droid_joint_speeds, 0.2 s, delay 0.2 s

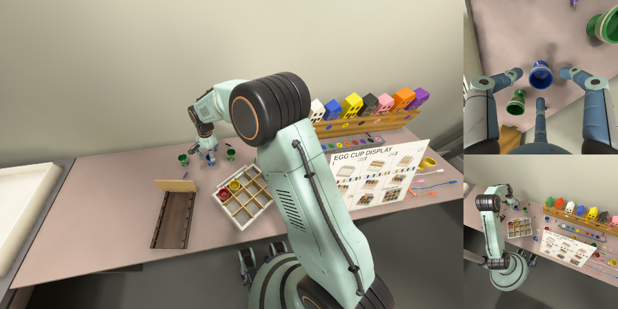R joints -23 37 84 -5 50 14, 507 220 78, 0 0 -100, 98 20 0, 67, tips 0 -41 147, 36 21 147, -36 21 147. Torso joints 246. Base. Camera 47 196 685, 59 -11 -80, -18 -98 0

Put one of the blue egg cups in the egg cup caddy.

[0.00, 0.02, 0.01, 0.00, -0.03, 0.00, 0.62, 0.000, 0.015, 0.000, -0.010, -0.005, 0.000, 0.013, -0.010, 0.000, 0.000, 0.000, 0.000, 0.00]
